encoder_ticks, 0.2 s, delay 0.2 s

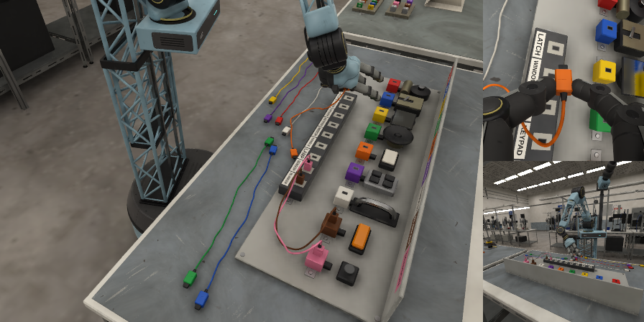R joints 25 40 -9 110 63 56 -74, 672 -164 149, 32 60 -74, 95 -22 23, 12, tips 0 -19 175, 30 96 176, 0 17 177, -30 95 176. Torso joints 634. Base. Camera 528 -1200 773, -13 71 -69, 98 18 0
2335,2503,1949,3305,2769,2687,1211,12,0,-19,175,30,96,176,0,17,177,-30,95,176,634,0,0,2048

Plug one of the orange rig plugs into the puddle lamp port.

2204,2437,1888,3266,2472,2481,1534,0,0,17,154,30,95,176,0,-35,141,-30,95,176,633,0,0,2048
